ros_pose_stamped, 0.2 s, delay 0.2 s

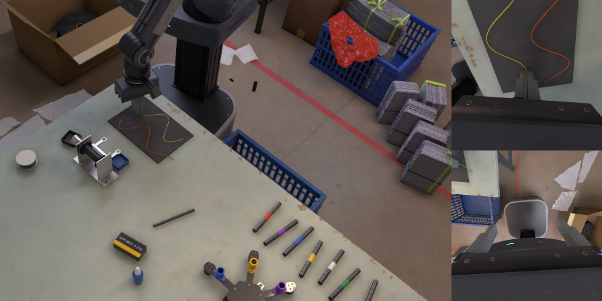R 352 -31 1030, 0 0 -100, 0 -100 0, 110. L 494 193 816, 0 0 -100, 91 -42 0, 0. Camera 1231 783 1882, -57 -23 -79, -52 84 13
right_pose: {position: {x: 0.3517, y: -0.0314, z: 1.0304}, orientation: {x: 1.000, y: 0.000, z: -0.001, w: 0.000}}
right_gripper: {position: 0.1100}
left_pose: {position: {x: 0.4942, y: 0.1931, z: 0.8160}, orientation: {x: -0.842, y: -0.539, z: 0.000, w: 0.000}}
left_gripper: {position: 0.0000}

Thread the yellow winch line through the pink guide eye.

right_pose: {position: {x: 0.3518, y: -0.0308, z: 1.0302}, orientation: {x: 1.000, y: 0.000, z: -0.001, w: 0.000}}
left_pose: {position: {x: 0.4995, y: 0.1929, z: 0.8338}, orientation: {x: -0.842, y: -0.539, z: -0.029, w: 0.020}}
left_gripper: {position: 0.0011}
